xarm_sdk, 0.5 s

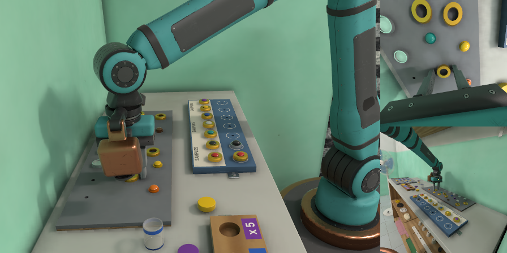R 625 358 26, 0 0 -100, -98 -18 0, 43. Camera 401 948 414, 14 -90 -42, -99 -15 -2
arm.set_servo_cartesian([624.8, 357.9, 26.4, 179.9, 0.0, -79.4])
arm.set_gripper_position(329)

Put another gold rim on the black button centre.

arm.set_servo_cartesian([624.8, 358.2, 25.7, 179.9, 0.0, -79.4])
arm.set_gripper_position(2)
